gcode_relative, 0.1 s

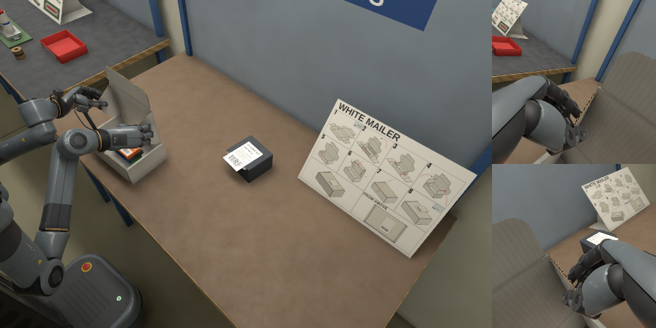R 516 -136 1043, 71 40 -58, 50 -87 1, 8, tips 20 38 123, 25 65 126, 6 59 125, -13 54 120. L 519 66 1042, 69 -45 -57, -55 -84 -1, 11, tips 19 -37 123, 25 -68 127, 6 -60 124, -13 -53 120. Base. Camera 118 -870 1811, 49 39 -78, 61 -79 0

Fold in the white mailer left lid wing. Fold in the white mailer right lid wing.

T1 G91 G1 X1.4 Y-3.2 Z1.0 A0.1 B0.1 C1.7 S0.0
T1 M100 (thumb) 0.1 -1.6 0.6
T1 M100 (index) 0.1 1.1 0.1
T1 M100 (middle) 0.0 2.0 1.1
T2 G91 G1 X0.4 Y3.4 Z0.1 A-0.2 B0.0 C-1.6 S0.0
T2 M100 (thumb) -0.2 0.4 1.1
T2 M100 (index) -0.6 -1.4 0.6
T2 M100 (middle) 0.0 -1.2 0.8
